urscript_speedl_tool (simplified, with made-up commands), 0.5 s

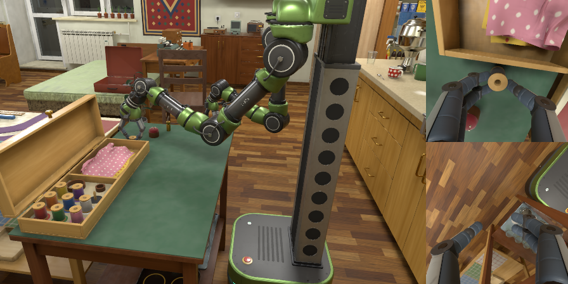R 2 662 1685, 0 100 0, 56 1 -83, 50, tips 0 -34 146, 12 32 147, -12 33 147. L -338 565 1271, 0 100 0, -100 0 9, 21, tips 0 22 145, 12 -19 147, -12 -13 146. Base. Camera 1371, 1 42 91, 100 -1 0

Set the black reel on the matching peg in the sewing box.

right: speedl(in_tool([0.000, 0.000, 0.000, 0.00, 0.00, 0.00]), a=5)
right: rq_move(154)
right: set_thumb([0.000, 0.000, 0.000])
right: set_index([0.000, 0.000, 0.000])
right: set_middle([0.000, 0.000, 0.000])
left: speedl(in_tool([0.006, -0.003, -0.086, 0.00, 0.00, 0.00]), a=5)
left: rq_move(242)
left: set_thumb([0.000, -0.002, -0.002])
left: set_index([0.000, 0.002, -0.002])
left: set_middle([0.000, 0.000, 0.000])
set_base([0.000, 0.000, 0.000])
